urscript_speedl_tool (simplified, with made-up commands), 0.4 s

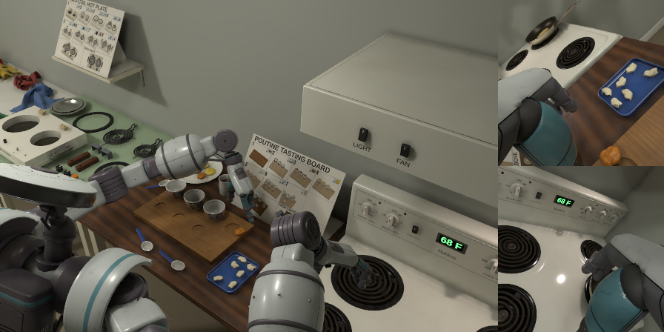R 200 921 784, 0 100 -1, 97 0 25, 119, tips 21 -14 152, 30 130 154, 6 130 155. L -38 1111 1293, 0 100 0, -57 0 82, 82, tips 22 13 152, 21 -125 154, 9 -54 93. Camera 1248, 0 58 81, 100 1 0

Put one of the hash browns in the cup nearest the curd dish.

right: speedl(in_tool([0.000, 0.000, 0.000, 0.00, 0.00, 0.00]), a=5)
right: rq_move(0)
right: set_thumb([0.000, 0.000, 0.000])
right: set_index([0.000, 0.000, 0.000])
right: set_middle([0.000, 0.000, 0.000])
left: speedl(in_tool([0.003, 0.002, 0.038, 0.01, 0.08, -0.17]), a=5)
left: rq_move(91)
left: set_thumb([-0.002, -0.013, 0.002])
left: set_index([0.000, 0.029, 0.005])
left: set_middle([0.000, 0.000, 0.000])
